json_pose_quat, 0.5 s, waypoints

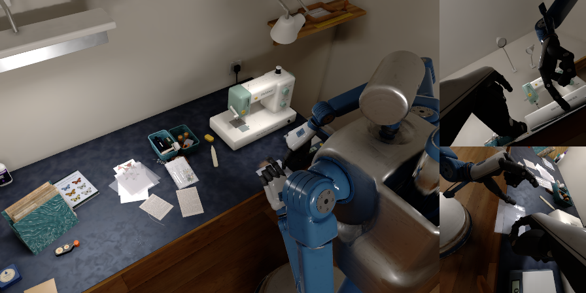R 471 -220 40, -9 -22 -97, 41 88 -23, 0, tips 46 111 134, 41 156 172, 8 57 91, -14 53 84, -31 54 77. L 485 -18 79, 97 -21 -14, -14 2 -99, 67, tips 21 -6 176, 21 -127 178, 9 -62 106, -14 -57 94, -30 -55 84. Camera -285 831 1328, 57 -42 -70, -57 -82 3
{"right": {"position": [0.471, -0.220, 0.040], "rotation": [0.021, -0.212, -0.970, 0.116], "gripper": 0.000, "thumb": [0.046, 0.111, 0.134], "index": [0.041, 0.156, 0.172], "middle": [0.008, 0.057, 0.091], "ring": [-0.014, 0.053, 0.084], "little": [-0.031, 0.054, 0.077]}, "left": {"position": [0.485, -0.018, 0.079], "rotation": [0.409, -0.476, 0.587, -0.512], "gripper": 0.067, "thumb": [0.021, -0.006, 0.176], "index": [0.021, -0.127, 0.178], "middle": [0.009, -0.062, 0.106], "ring": [-0.014, -0.057, 0.094], "little": [-0.030, -0.055, 0.084]}}

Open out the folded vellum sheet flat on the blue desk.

{"right": {"position": [0.471, -0.224, 0.037], "thumb": [0.047, 0.111, 0.134], "index": [0.041, 0.155, 0.172], "ring": [-0.014, 0.054, 0.083]}, "left": {"position": [0.485, -0.022, 0.075], "gripper": 0.068, "thumb": [0.021, -0.005, 0.176], "ring": [-0.014, -0.057, 0.093]}}
